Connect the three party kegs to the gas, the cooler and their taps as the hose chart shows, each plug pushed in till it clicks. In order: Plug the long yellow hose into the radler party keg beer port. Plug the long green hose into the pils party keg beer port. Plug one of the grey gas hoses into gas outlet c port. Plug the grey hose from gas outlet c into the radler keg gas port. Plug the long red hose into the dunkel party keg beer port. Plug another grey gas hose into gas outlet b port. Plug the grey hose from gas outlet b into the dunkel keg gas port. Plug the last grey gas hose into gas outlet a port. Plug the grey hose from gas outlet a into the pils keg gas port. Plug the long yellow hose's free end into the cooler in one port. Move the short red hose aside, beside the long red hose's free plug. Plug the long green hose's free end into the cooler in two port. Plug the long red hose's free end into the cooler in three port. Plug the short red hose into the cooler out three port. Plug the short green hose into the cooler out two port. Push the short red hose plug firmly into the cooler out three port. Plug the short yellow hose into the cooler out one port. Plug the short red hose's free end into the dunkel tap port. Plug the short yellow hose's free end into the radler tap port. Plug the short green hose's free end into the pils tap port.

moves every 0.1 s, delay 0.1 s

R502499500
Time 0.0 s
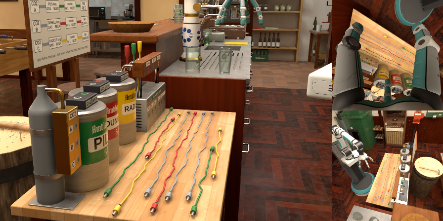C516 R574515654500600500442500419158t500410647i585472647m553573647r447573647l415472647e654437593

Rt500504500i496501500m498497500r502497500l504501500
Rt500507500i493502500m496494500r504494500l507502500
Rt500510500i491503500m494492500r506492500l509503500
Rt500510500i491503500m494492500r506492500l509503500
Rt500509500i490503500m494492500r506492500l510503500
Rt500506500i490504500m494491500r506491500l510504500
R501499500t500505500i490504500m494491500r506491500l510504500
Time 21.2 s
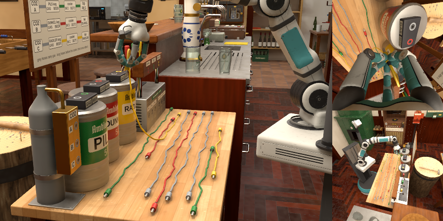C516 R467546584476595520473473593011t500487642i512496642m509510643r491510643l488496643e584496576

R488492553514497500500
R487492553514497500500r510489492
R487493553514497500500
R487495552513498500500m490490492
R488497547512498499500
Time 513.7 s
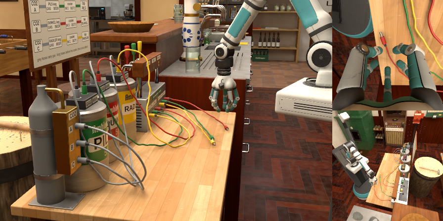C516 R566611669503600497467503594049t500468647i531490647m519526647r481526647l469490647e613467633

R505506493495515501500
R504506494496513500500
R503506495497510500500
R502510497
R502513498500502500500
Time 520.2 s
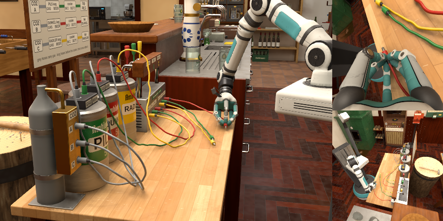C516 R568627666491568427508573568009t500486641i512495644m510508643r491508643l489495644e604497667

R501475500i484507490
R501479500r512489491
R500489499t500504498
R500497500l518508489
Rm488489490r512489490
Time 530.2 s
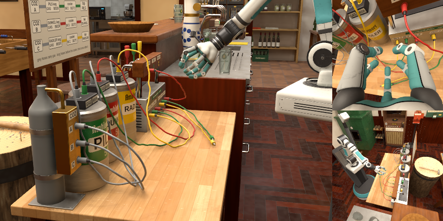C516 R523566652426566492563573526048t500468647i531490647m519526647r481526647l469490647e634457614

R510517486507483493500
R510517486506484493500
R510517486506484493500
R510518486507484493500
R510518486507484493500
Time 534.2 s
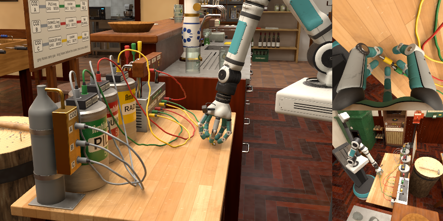C516 R546626613477597496515507599049t500468647i531490647m519526647r481526647l469490647e598470611

R495502500
R489501499500500501500
R487500498
R487499497
R487498498
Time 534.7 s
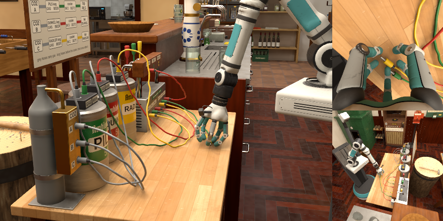C516 R542628613476597496515508599049t500468647i531490647m519526647r481526647l469490647e595473611

R489498498
R495495499
R501491501500499499500
R502490504499493496500
R502491507498488492500
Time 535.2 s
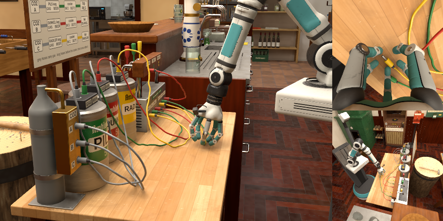C516 R538626612477597496515507599049t500468647i531490647m519526647r481526647l469490647e595473610

R503492508498486490500
R503491508499486489500
R503491508499486489500
R502492508498487491500
R502495505499492495500
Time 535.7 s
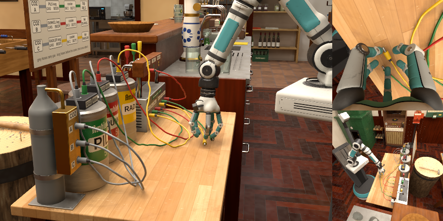C516 R539622616496599490492510599049t500468647i531490647m519526647r481526647l469490647e595473614

R501497501
R501498499
hold
hold
R502502501500505500500
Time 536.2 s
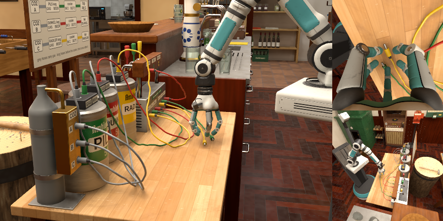C516 R539621617501599489485511598049t500468647i531490647m519526647r481526647l469490647e594473614

R502505501500509500500
R501507501499511500500
R501506502500511500500
R502506502500511500500
R502506501500510500500
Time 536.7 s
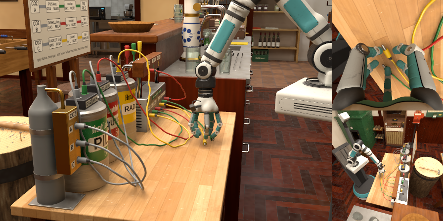C516 R539623617500599489500511599049t500468647i531490647m519526647r481526647l469490647e593475615

R501509501500507500500
R501512500
R501511500
R501507500
R502504500
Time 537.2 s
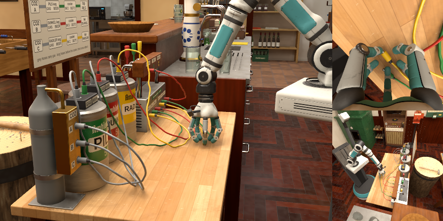C516 R539629618499599489510511599048t500468647i531490647m519526647r481526647l469490647e589478616

R502503500t500502500i498501500m499499500r500500501l503501500
Rt500505500i495502500m497496500r502497501l506502500
Rt500509500i491503500m495493500r504494501l509503500
Rt500511500i495502500m497496500r503496500l506502500
R502503501499500500500t500506500i494502500m497496500r503495500l506502500
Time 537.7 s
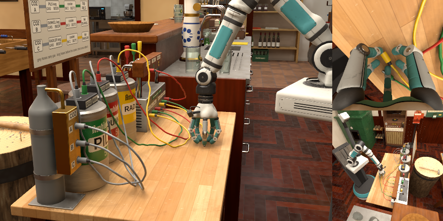C516 R539629617499599488510512599042t500469647i527491647m517523647r484523647l474491647e589478616

R502504502t500508499i495502500m497496500r502496500
R502505502500500500500t500507497i496501498m498497498r503496498l505502498
R502505502499500501500t500510496i493502496m496494497r504494496l507503496
Rt500510496i494502497r504495497l507502497
R502504503500500500500l504501498
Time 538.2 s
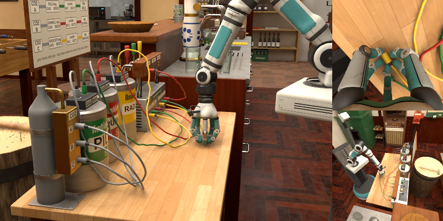C516 R539629617498599484510516598029t500473647i519494645m512517645r488516645l482494646e589478617

hold
hold
hold
R503503502494500500500
R503503503487500501500t500506499i501500501m499499500r501499500l499500501
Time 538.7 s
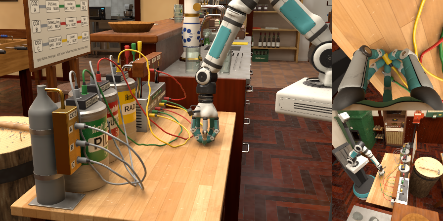C516 R539630618498599483510517598026t500475647i515495644m512515645r489515645l486495644e589479618

R502502504484499501500t500504499i502499501m499500500r500499500l498500501
R502501504483499502500m500501500r499500500
R502500503482500502500i502499501m500502501r500501501l498499501
R502500503482500502500i502499501r500502501
R502500503482500502500t500503499
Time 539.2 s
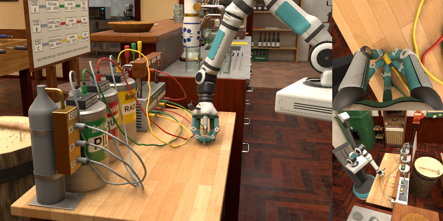C516 R540629619496590456509544589025t500476647i517494645m512515644r489514645l484495645e587483629

R502501503482500502500l499500501
R502502502482500502500i501500500m501502501
R502502502483500502500m501503501
R502502501488500501500
Rm500501501r499502501
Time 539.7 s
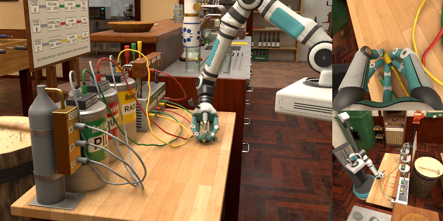C516 R539628620493572431507570571023t500477647i518494645m512515645r490513645l482494646e584493641

Rt500501500i501500501r497505502l498499500
Rm500503502r497505502
Ri501500501m501505503r497506503l498499501
Rt500502500i498501500m500503502r500501502l502501500
Rt500504501i496501501m498500502r501499502l504501501
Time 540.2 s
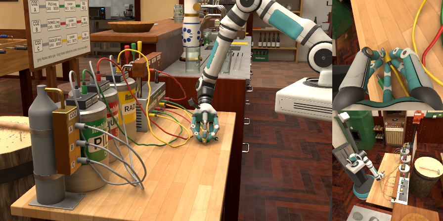C516 R539628620493569428507572569021t500479646i520494646m512513645r490513645l481494646e584494642

R502502498t500504500i495501500m497499501r502498501
Rt500505500i495502500m497499501r503498501l505502500
Rt500506500i494502500m500503501r500502501l506502500
Ri495502500l506502500
Rt500499499i499500499l506502499
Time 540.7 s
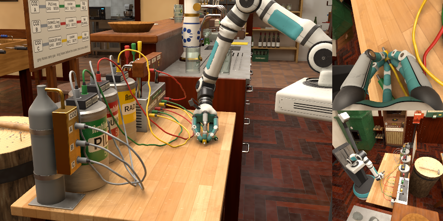C516 R540629620493568427507573568014t500485647i514495647m511511646r491510647l486495647e584495643

Rt500503498i494502497m496499499r503497498l505501497
Rt500509495i487504492m492492495r508491494l512504492
Rt500514493i479506487m487486490r512485489l519506487
Rt500514492i477507485m486485487r513483487l521507485
Ri478507485r513484487
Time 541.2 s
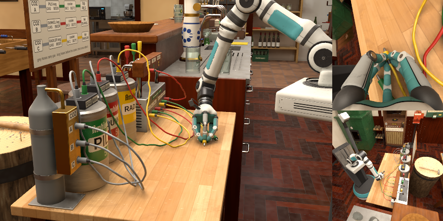C516 R540629620493568427507573568009t500489645i512496647m510510646r491510646l489497647e583495643

hold
Rm487486488
R501498500
R501494500
R501488500
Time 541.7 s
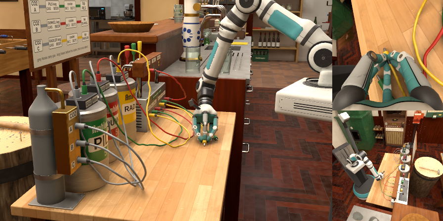C516 R540629620493568427507573568009t500489645i512496647m510510645r491509646l489497646e583495643

R502481500
R502477500
R501475500
R500479500
R501489500
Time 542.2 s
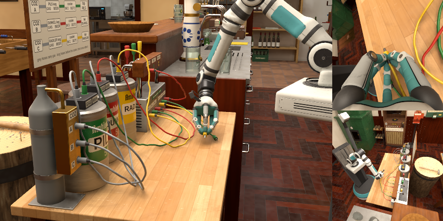C516 R540619620493568427507573568009t500489645i512496647m510510645r491509646l489497646e588488640

hold
R501499500
hold
R501498501
R503489507500505501500
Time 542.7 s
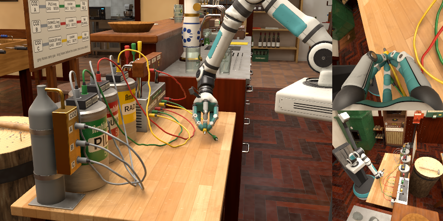C516 R540617619493568427507573568009t500489645i512496647m510510645r491509646l489497646e589486639

R505478515499511502500
R506469521498515502500
R505465525498517502500
R504463527498518502500
R504464528498518502500
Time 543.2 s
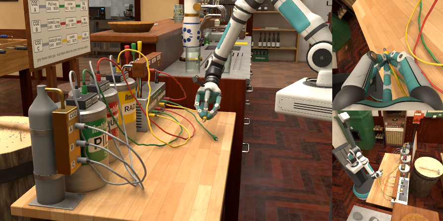C516 R541605628476566429519575564009t500489645i512496647m510510645r491509646l489497646e600477640

R504465528498518502500
R503466529498518502500
R502467529498518502500
R502468530498518502500
R500470531499519503500
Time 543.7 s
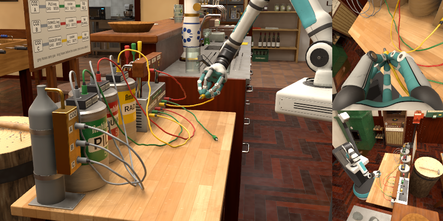C516 R541586644451563439536578551009t500489645i512496647m510510645r491509646l489497646e617467637

R499472533499519503500
R497476536499518502500
R495481539499518502500
R493485541499519503500
R491488543499519503500
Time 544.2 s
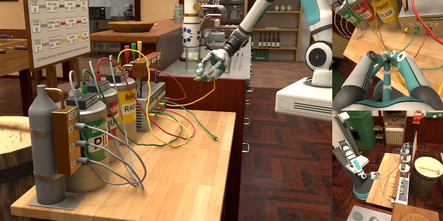C516 R539572663430559459548581535009t500489645i512496647m510510645r491509646l489497646e626462633

R489490545499518502500
R487492545499518502500
R484494545499519503500
R481496544500519502500
R478498544500519502500
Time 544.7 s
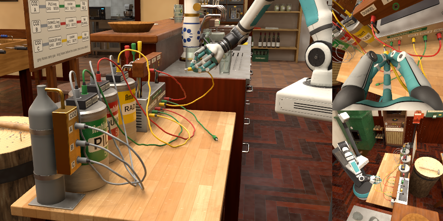C516 R532568689418555484553584515009t500489645i512496647m510510645r491509646l489497646e626464637

R476499543499519502500
R476500540499518502500
R477500536500516502500
R479499528500513501500
R481499521500510501500
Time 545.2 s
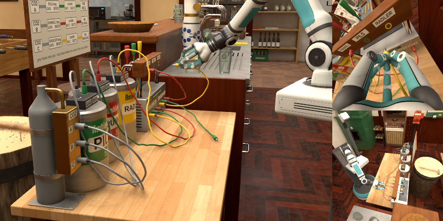C516 R519567712415552510552585496008t500489645i512496647m509510645r491509646l489497646e619469643

R483499513501506501500
R484499507
R487499503
R491499502
R494499501
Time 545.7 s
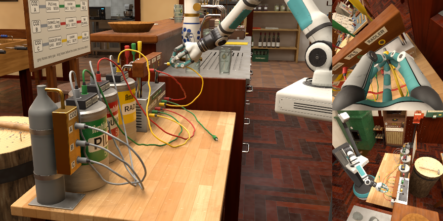C516 R510568719416551518551586491008t500489645i512496647m509510645r491509646l489497646e614473646

R497499500
hold
hold
R495498500500500501500
R490498501
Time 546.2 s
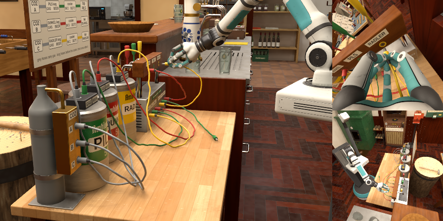C516 R508568720416551518551586491008t500489645i512496647m509510645r491509646l489497646e613473646

R491499501501500501500
R496499501
R498498501
R498498501
R497499501
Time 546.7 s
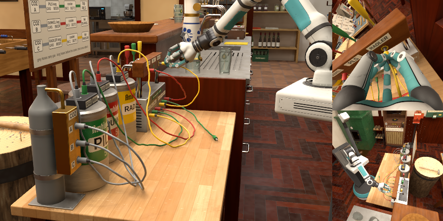C516 R504567720415550519549587492008t500489645i512496647m509510645r491509646l489497646e611475647

R497499500
hold
hold
hold
R496499501500500501500t500518488i471509478m483479481r518478480l528509478
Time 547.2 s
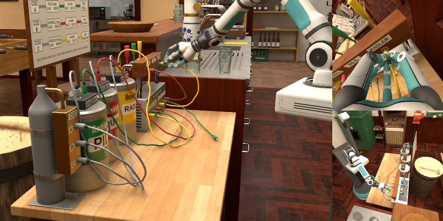C516 R502567721416550519549586492008t500489645i512496647m509510645r491509646l489497646e610475647

R492499502t500520487i470510476m482478479r519477478l529509476
R489500502500500502500t500520486i470510475m481478478r519477477l530509475
R488501502501500503500
R487499502
R487499502
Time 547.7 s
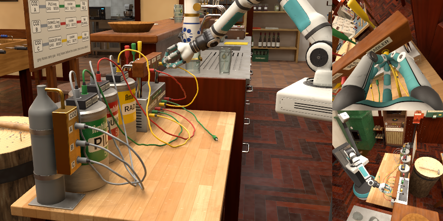C516 R500568721415548519548588492008t500491644i511498646m509510645r491510645l489498646e608477648

R490498502500500499500
R489498502499500497500
R489497502499500496500
R490497502499500496500
R493498501500500499500
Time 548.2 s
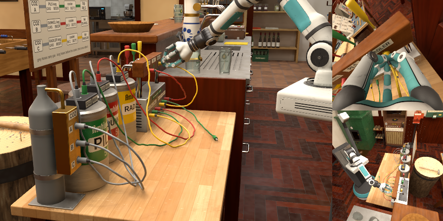C516 R499567722417552519551585491008t500492644i511498646m509511645r491510645l489499646e608477648

R497499500501500503500
R501499499501500504500
R504499499501500503500
R504499499501500502500
hold
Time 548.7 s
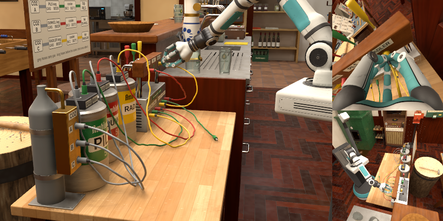C516 R499567721416551519550586491008t500492644i511498646m509510645r491510645l489498646e608476648

hold
R502499499t500517488i471508477m481477479r519476478l529507477
R501498499t500509493i480505485m487484486r514484486l520505485
Rt500494499i499499495m497499496r502499496l501499495
Rt500483502i513495500m505510501r494511501l487494500
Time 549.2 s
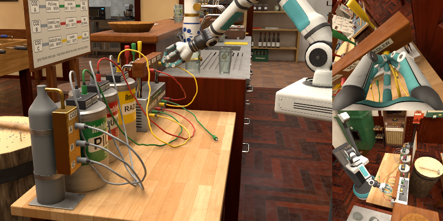C516 R499567721416550519549587491008t500491644i511497646m510510645r491510645l489498646e609476648

R502498500t500482503i515495501m507513502r493513502l484494501
R503498500i515495503m507513503r492514503l484495503
Rt500495501i507498502m504506502r496506502l493498502
Ri501499500m501501500r499501500
Rt500501500i499500500l501500500
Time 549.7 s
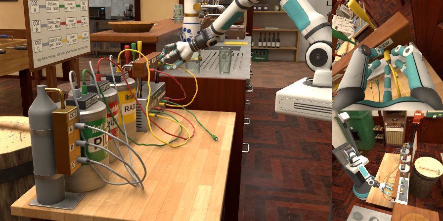C516 R500567721416550519549587491040t500472647i527492647m517523647r483523647l473492646e609476648

hold
R502499499t500499500i501500500m501501500r499501500l499499500
R506496498t500495500i505499500m503504500r497504500l495498500
R512493497
R520488496i504499500m502503500
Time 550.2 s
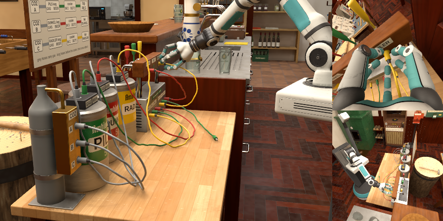C516 R501567721416550519549587491042t500471647i527491647m517523647r483523647l473491647e609476647

R526484495
R531481493
R533481491500499500500
R532484485502494498500
R529490479504490495500
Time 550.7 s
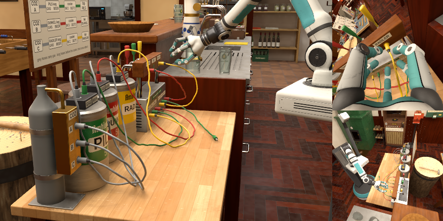C516 R515558718415550519549587492049t500468647i531490647m519526647r481526647l469490647e619468641

R524498473505487493500
R520505471506485492500
R517510470507483491500
R514512471507483491500
R512514471507483492500
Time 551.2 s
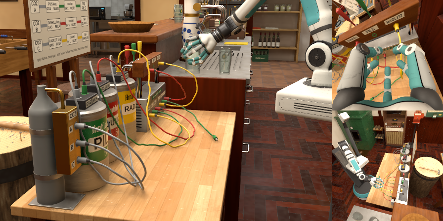C516 R527559704419559505559580514049t500468647i531490647m519526647r481526647l469490647e627463633

R512515471507483492500
R511517471506483491500
R510517472506483491500
R510518473506483492500
R510517473507483492500
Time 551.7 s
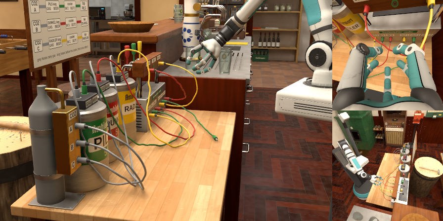C516 R533568688431571489562566543049t500468647i531490647m519526647r481526647l469490647e627462631

R510517473507484492500
R510518472506484492500
R510518472506483492500
R509518473506483492500
R509519473506483492500
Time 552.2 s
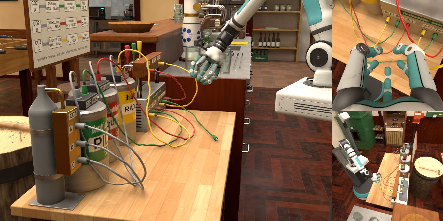C516 R538579672447582480553551568049t500468647i531490647m519526647r481526647l469490647e625461628

R509519473506483492500
R509519473507484492500
R509520473507484492500
R508520473506483492500
R508520474506483493500
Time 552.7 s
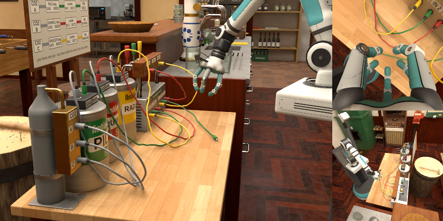C516 R543590658467592477535534587049t500468647i531490647m519526647r481526647l469490647e621462626

R508521474506483493500
R508521474506483493500
R508522474506483493500
R508522474506484493500
R507522476506485493500
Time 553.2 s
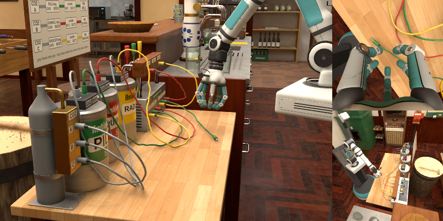C516 R547602643487597481508520598049t500468647i531490647m519526647r481526647l469490647e614464624

R507521479505486494500
R506520483504488496500
R505518486503491497500
R503517491
R502516496500499499500
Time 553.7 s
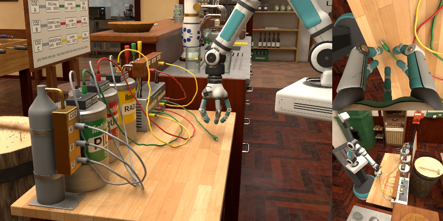C516 R550614633501599488486512598049t500468647i531490647m519526647r481526647l469490647e605468621

R501512499
R501507500
R502503500
R502501500
hold
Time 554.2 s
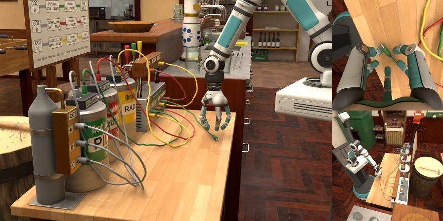C516 R551620632502599488485512598049t500468647i531490647m519526647r481526647l469490647e600471622

hold
R502509500
R503519501
R503520501
R502515500
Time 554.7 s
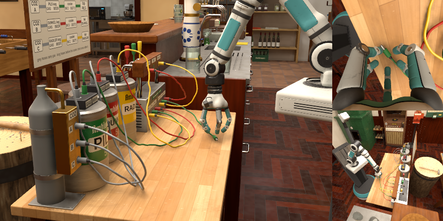C516 R551624632502599488485512598049t500468647i531490647m519526647r481526647l469490647e597473623

R501510500
R501507500
R501504500
Rt500502500i498500500m499499500r501498500l502501500
Rt500506500i495501500m497496500r503496500l505502500
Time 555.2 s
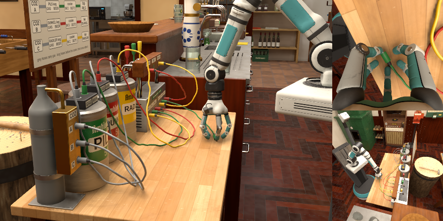C516 R551629632502599488485512598049t500468646i531490647m519526647r481526647l469490647e593476624

Rt500509500i492502500m495493500r505493500l508503500
R501503501i493502500r503496500l505502500
R501503502500500500500t500505498i495502498m497496498r504495498l506502498
R501504502t500508497i494502497m496495497r504494497l507502497
R501504502500500500500i495502497
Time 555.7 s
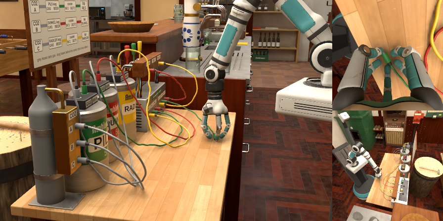C516 R551629631502599487485514598036t500471647i523492646m515520646r485520646l476492646e593476625

R501503501499500500500i496501499
R501503501499500500500
hold
hold
hold
